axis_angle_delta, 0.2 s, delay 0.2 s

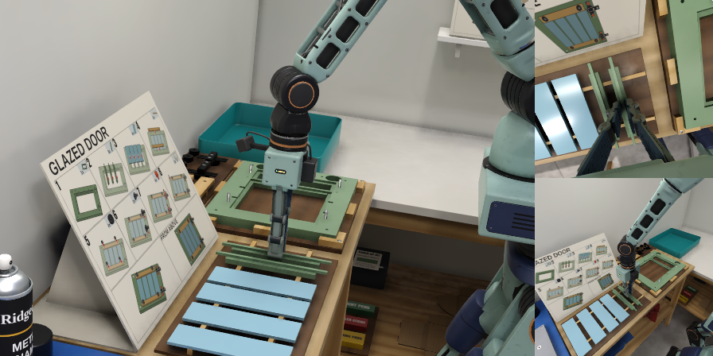R 435 218 886, 0 0 -100, 0 -100 0, 13. Base. Camera 198 1592 1534, 18 -92 -35, -97 -22 9

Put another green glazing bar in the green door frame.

position: 0.0 0.0 0.0; gripper: 0.0
